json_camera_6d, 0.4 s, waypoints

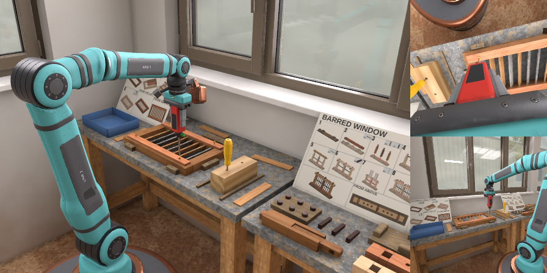R -105 -56 1550, 1 91 41, -71 -29 64, 42. Camera 797, -1 -91 -41
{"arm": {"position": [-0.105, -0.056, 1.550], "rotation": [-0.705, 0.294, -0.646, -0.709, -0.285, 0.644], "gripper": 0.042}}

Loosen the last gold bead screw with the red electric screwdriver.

{"arm": {"position": [-0.105, -0.045, 1.556], "rotation": [-0.715, 0.294, -0.634, -0.699, -0.290, 0.654], "gripper": 0.032}}
